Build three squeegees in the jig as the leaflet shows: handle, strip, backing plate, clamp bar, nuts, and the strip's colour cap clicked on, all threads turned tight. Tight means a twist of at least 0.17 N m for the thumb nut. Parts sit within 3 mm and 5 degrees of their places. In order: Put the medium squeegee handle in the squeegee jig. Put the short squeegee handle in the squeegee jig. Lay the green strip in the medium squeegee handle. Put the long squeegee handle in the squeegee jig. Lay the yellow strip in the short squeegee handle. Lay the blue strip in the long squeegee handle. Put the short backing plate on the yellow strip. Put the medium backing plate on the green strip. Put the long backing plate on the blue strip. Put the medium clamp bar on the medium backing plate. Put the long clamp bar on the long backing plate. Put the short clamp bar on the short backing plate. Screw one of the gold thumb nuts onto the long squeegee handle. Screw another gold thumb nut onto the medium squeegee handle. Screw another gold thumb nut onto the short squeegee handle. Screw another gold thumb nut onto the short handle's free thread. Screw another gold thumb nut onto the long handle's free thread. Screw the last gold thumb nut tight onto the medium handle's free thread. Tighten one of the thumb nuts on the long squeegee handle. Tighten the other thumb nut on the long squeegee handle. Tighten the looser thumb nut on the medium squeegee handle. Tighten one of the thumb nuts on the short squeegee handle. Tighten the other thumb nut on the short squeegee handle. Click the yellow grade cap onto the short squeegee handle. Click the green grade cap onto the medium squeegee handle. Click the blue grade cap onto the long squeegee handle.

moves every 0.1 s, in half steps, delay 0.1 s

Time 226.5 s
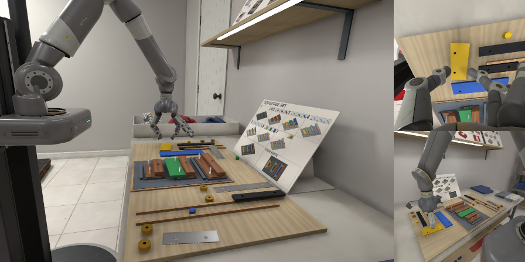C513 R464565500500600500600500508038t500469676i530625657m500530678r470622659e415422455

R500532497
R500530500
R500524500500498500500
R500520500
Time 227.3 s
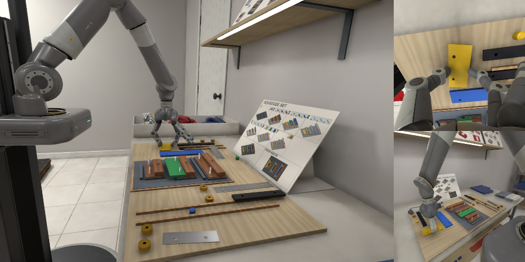C513 R464574500500600500600500508038t500469676i530625657m500530678r470622659e420427458

Rt500505500m500495500
hold
Rt500505500m500495500
Rt500505500m500495500
Rt500505500m500495500
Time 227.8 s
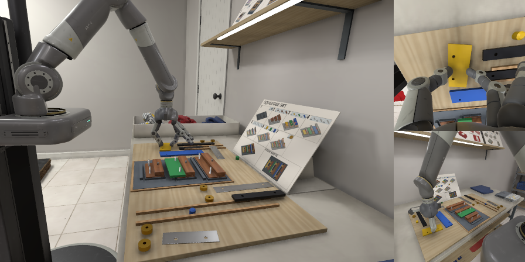C513 R464574500500600500600500508029t500473676i530625657m500526678r470621660e420426458

Rt500501499m500498499
Rt500504498i500497503m500493497r500501499
Rt500507497i500493506m500489496r500497502
Ri500493506m500487496r500493505
Ri500492506r500493506
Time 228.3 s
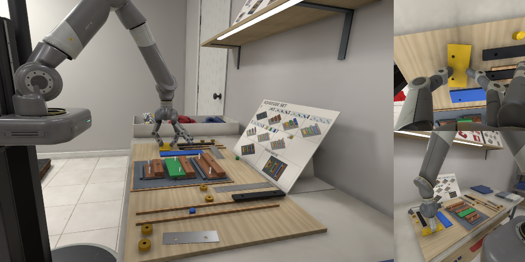C513 R464574500500600500600500508027t500474676i530622659m500525678r470619662e420426458

R500502500t500508498i500492506r500495503
Ri500492506r500498501
Ri500492505r500497502
Ri500492505r500493504
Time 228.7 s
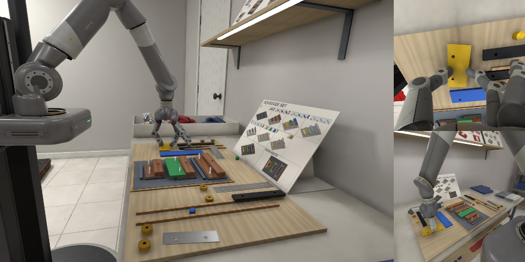C513 R464574500500600500600500508027t500474676i530613667m500525678r470609669e420426458

Ri500492505
Ri500492505r500496502
Ri500493504r500496502
R499494498i500496502r500495502
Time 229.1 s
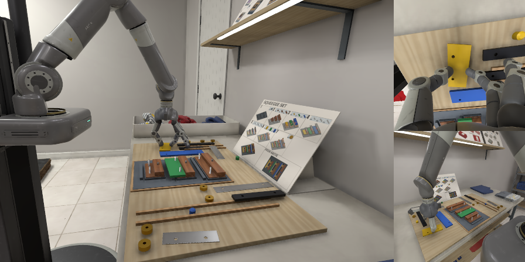C513 R464574500500600500600500508027t500474676i530603673m500525678r470603673e420426458

R499482498
R500458500i500498501r500496502
R500440497500504500500i500498501r500496502
R499440481500522500500
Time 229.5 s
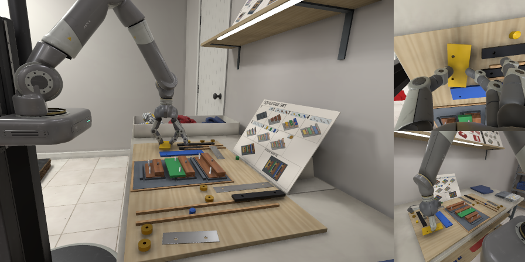C513 R464569499500600500600500508027t500474676i530599675m500524678r470598675e417424456

R496450461501542502500
R494470447501558502500
R494490437498568501500
R494500437498570501500
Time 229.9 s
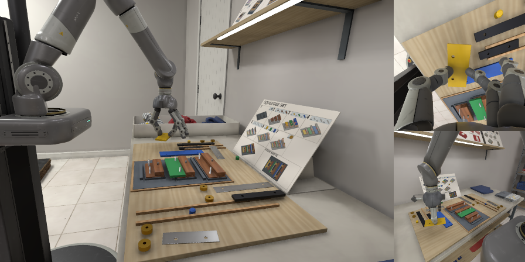C513 R463559492500600501598500479027t500474676i530597676m500524678r470595676e409418450

R494502437500570500500
R493500436500568500500
R493500436500568500500
R493500436500570500500
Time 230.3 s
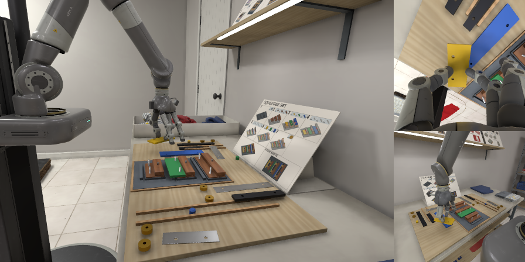C513 R462559478500600501573501431027t500474676i530597676m500524678r470595676e404415446

R493500436498570501500
R493498436498570501500
R494500437500568500500
R493500439500568500500
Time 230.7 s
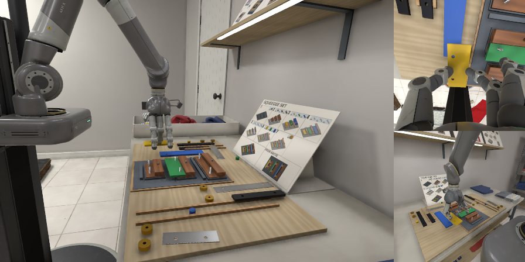C513 R460559463500600501526501403027t500474676i530597676m500524678r470595676e401413442

R493500436498570501500
R493500436498570501500
R493500436497570500500
R494500437499570498500
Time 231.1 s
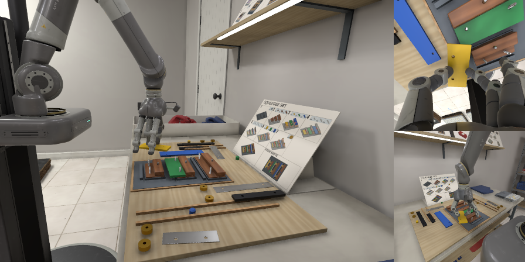C513 R459559449500600501473501404027t500474676i530597676m500524678r470595676e399412439

R493500439500568500500
R494500437498568501500
R493500436498568501500
R493500439500566500500
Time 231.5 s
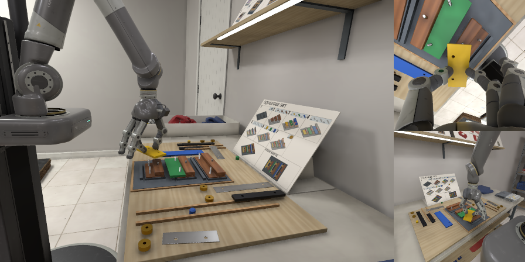C513 R457559435500600501427501432027t500474676i530597676m500524678r470595676e397411436

R495500445500560500500
R497510462498542501500
R499520481498520501500
R501516494497506500500
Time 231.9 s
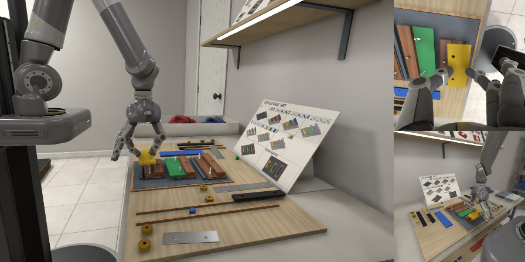C513 R456560424500600501405501470027t500474676i530597676m500524678r470595676e398411435

hold
R498500501500500500500
hold
hold
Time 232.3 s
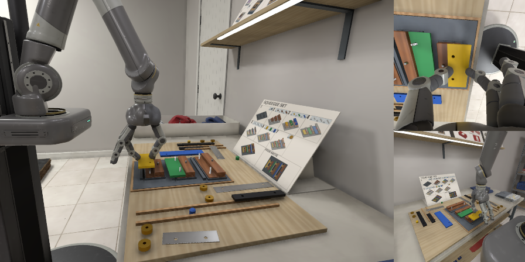C513 R456562423500600500404500473027t500474676i530597676m500524678r470595676e400412436

hold
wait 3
R498504501
R497508502
R497512502
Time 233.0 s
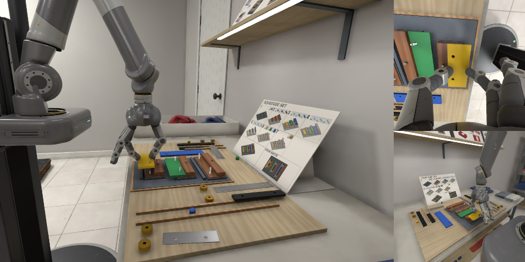C513 R456562423500600500404500473027t500474676i530597676m500524678r470595676e401412436

R499512498
R500512497
R500510500502500499500
R498510501
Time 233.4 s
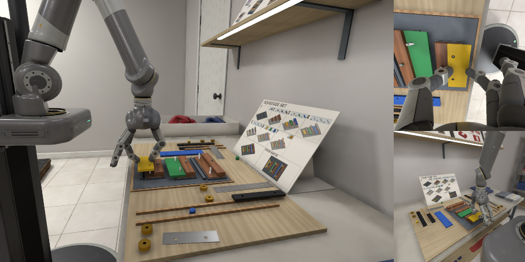C513 R456565423500600500404500473027t500474676i530597676m500524678r470595676e403413437

R500510500
hold
hold
hold
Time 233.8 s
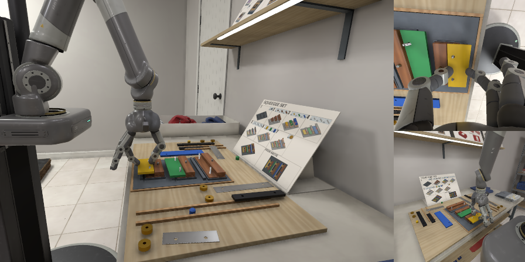C513 R456567423501600501404501473027t500474676i530597676m500524678r470595676e405414437

R500500500
Rm500488496
Rt500505498i500506496m500492497r500508496
Rt500500499i500519488m500498499r500517491
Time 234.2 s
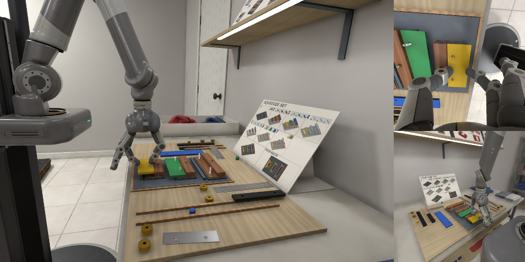C513 R456567423501600501404501473027t500474676i530597676m500524678r470595676e405414437

Rt500496500i500521487m500503500r500528482
Rt500496500i500519487m500504500
Rt500496500i500512490r500511491
Rt500498500r500505495
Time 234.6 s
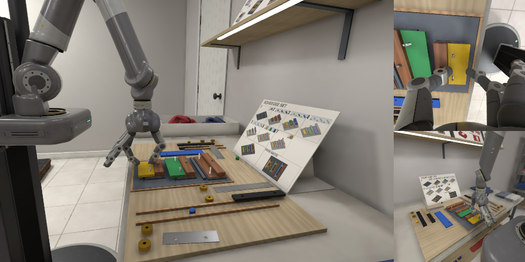C513 R456567423501600501404501473031t500472676i530619662m500526678r470620662e405414437

Ri500505496
hold
hold
Ri500501499
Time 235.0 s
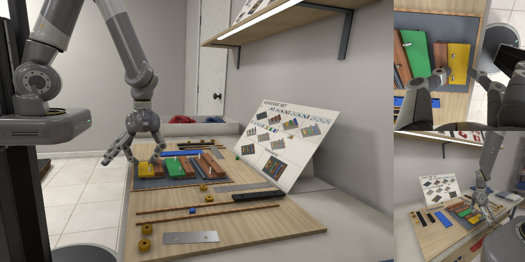C513 R456567423501600501404501473035t500470676i530624658m500528678r470624657e405414437

hold
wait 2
R501484502500498500500t500498500m500501500
R502470503500490500500
R505474514500466500500t500499500m500501500
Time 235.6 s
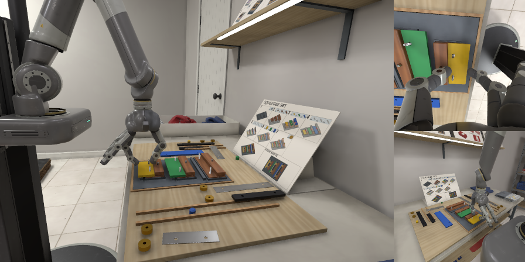C513 R456566423501600501404501472036t500469676i530625657m500528678r470624657e404413437

R512486526498440501500
R518496531498426501500
R517498534500422500500
R516500533500420500500
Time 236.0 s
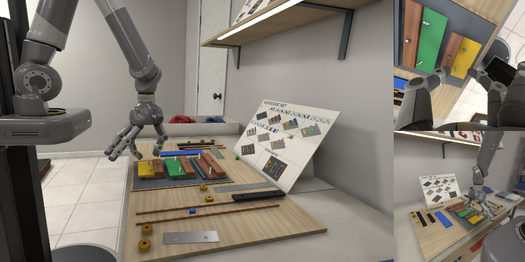C513 R458562428500600500423500437038t500468676i530625657m500529678r470625657e401412436

R516500533500420500500
R519500533500420500500
R518500531500420500500
R516500533502420499500
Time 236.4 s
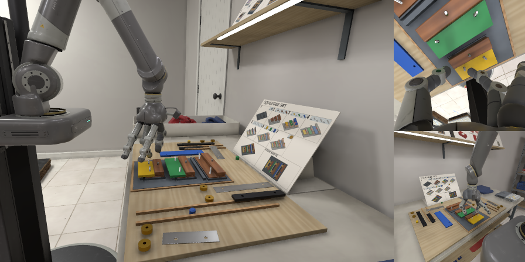C513 R462562436500600500475500403038t500468676i530625657m500529678r470625657e403413437

R517500534502422499500
R517500534500420500500
R516500533500420500500
R516498533500422500500
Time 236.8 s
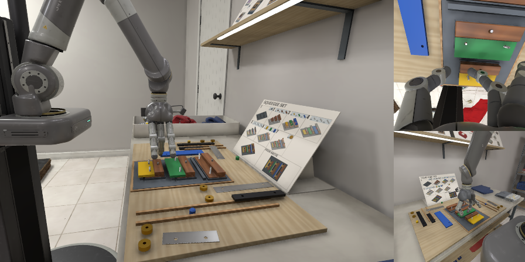C513 R466562443500600500536500407038t500468676i530625657m500529678r470625657e406414437

R516498533500420500500
R516500533500420500500
R519500533500422500500
R519500533500420500500
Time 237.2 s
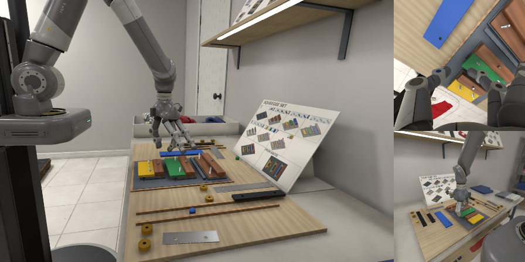C513 R469562451500600500584500446038t500468676i530625657m500529678r470625657e409415437

R516500533500420500500e520508490
R516500533500420500500
R516500533502422499500
R517500534502420499500
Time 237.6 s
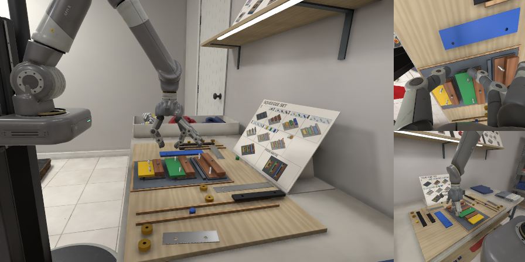C513 R473562458500600499600500505038t500468676i530625657m500529678r470625657e414417436

R516500533500420500500
R518500531500420500500
R516500533500420500500
R517498534500420500500
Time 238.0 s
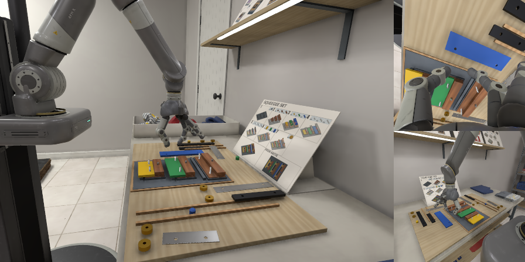C513 R477562466500600500578500563038t500468676i530625657m500529678r470625657e418419435

R517500534500422500500
R518500531500422500500
R518500531500420500500
R516500533500424500500
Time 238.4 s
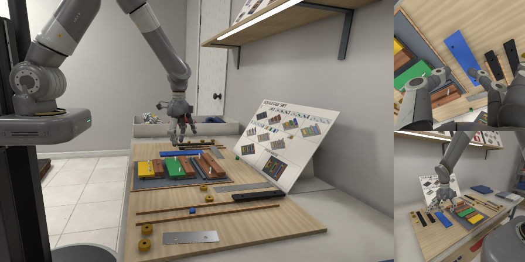C513 R481562473500600500527500596038t500468676i530625657m500529678r470625657e424422434

R514502529500432500500
R511512519502454499500
R504520509500476500500
R502514503500492500500
